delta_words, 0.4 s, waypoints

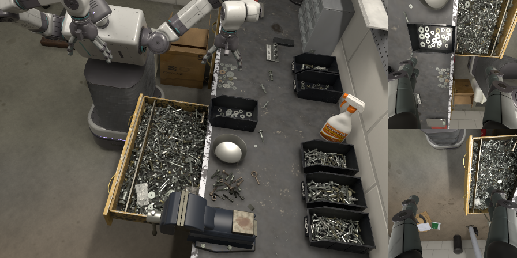R -326 811 912, 0 100 0, 99 0 -13, 126, tips 0 -75 146, 12 74 147, -12 74 147. L 183 866 967, 0 100 0, -99 0 12, 126, tips 0 75 145, 12 -74 147, -12 -74 147. Camera 1297, 6 81 59, 100 -8 0

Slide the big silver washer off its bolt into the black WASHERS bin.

R right 0 L right 5 down 5 ccw 2 tipleft 1
